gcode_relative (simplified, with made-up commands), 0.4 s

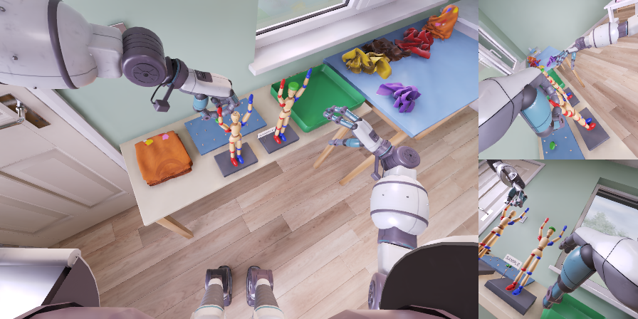R 590 -353 893, 56 66 -50, 33 38 87, 119, tips 21 -14 152, 30 130 154, 6 130 154. L 519 58 1051, 7 -9 -99, -34 93 -11, 0, tips 24 -42 132, 28 -69 134, 9 -54 90. Base. Camera 118 0 1511, 47 0 -88, 1 -100 0

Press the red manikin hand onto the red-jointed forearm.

T2 G91 G1 X-1.1 Y3.4 Z-2.6 A0.0 B0.0 C0.0 S0.1
T2 M100 (thumb) 0.8 -1.5 1.0
T2 M100 (index) 0.4 1.2 0.4
T2 M100 (middle) 0.1 -0.6 -5.6
